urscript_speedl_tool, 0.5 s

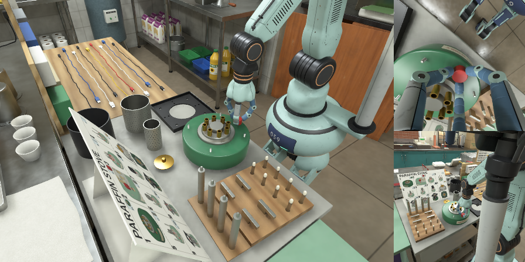R 143 532 707, 1 100 0, 68 0 -73, 25, tips 0 -20 146, 18 11 146, -18 10 146. Base. Camera 627, 0 64 77, 100 0 0

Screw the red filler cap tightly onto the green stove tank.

speedl(in_tool([0.000, 0.000, 0.001, -0.01, 0.00, 1.30]), a=5)
rq_move(237)
set_thumb([0.000, 0.000, 0.000])
set_index([0.000, 0.000, 0.000])
set_middle([0.002, 0.000, 0.000])
set_base([0.000, 0.000, 0.000])
